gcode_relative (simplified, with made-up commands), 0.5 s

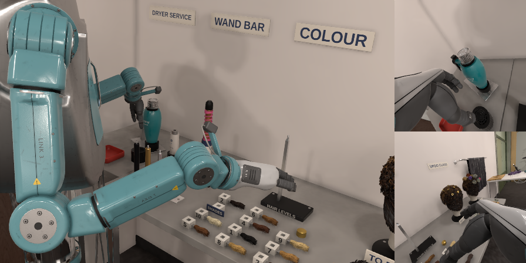R 478 -265 1037, 48 69 -55, 83 -55 3, 96, tips 15 -12 123, 21 106 124, 4 106 125. L 305 455 919, 15 2 -99, 5 -100 -1, 63, tips 15 -7 124, 21 -86 126, 4 -85 126. Base. Camera 98 -969 1447, 28 89 -36, 96 -28 5

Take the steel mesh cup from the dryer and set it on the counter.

T2 G91 G1 X35.7 Y56.4 Z73.5 A0.2 B-9.3 C8.6 S63.8
